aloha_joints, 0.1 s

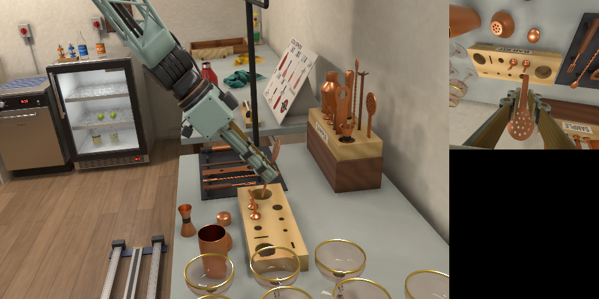R joints -12 26 119 -68 35 -66, 783 -27 145, 39 -47 -79, 71 70 -6, 21. Torso joints 32. Camera 123 -583 613, 62 66 -43, 69 -71 -8
[-0.206, 0.459, 2.073, -1.185, 0.616, -1.152, 0.12, 0.032]

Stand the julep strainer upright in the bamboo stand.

[-0.180, 0.431, 2.194, -1.478, 0.629, -0.881, 0.05, 0.032]
